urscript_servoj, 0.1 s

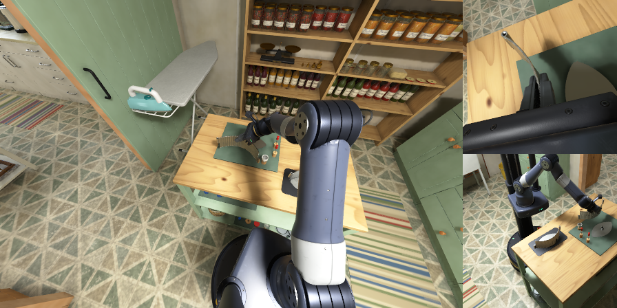R joints -31 53 73 56 53 73, 481 423 923, -15 69 -71, 98 21 0, 5. Torso joints 508. Base. Camera 5 191 1524, 51 29 -81, 49 -87 0
servoj([-0.5361, 0.9267, 1.2775, 0.9855, 0.9231, 1.2804])
rq_move(243)
set_torso([0.508])
set_base([0.000, 0.000, 0.0000])

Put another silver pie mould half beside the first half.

servoj([-0.5220, 0.8558, 1.4021, 1.0434, 0.8155, 1.3541])
rq_move(254)
